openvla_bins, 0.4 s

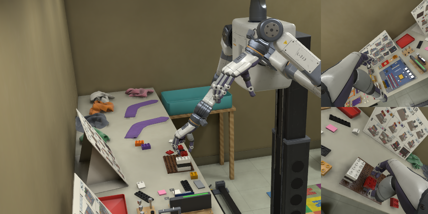R 115 211 1978, 7 94 34, -99 10 -8, 40, tips 15 19 124, 24 74 125, 6 74 125, -10 40 62, -21 39 58. L 231 -36 1269, 7 94 34, 98 -12 14, 96, tips 15 12 123, 21 -106 124, 4 -106 125, -13 -107 122, -28 -104 102. Base. Camera 948, -7 -94 -34

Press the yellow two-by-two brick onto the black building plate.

138 130 80 128 128 128 106 128 128 128 128 128 128 128 128 128 128 128 130 128 128 128 128 128 128 128 128 128 255 128 128 128 128 128 128 128 128 128 128 128 128 128 128 128 128 128 128
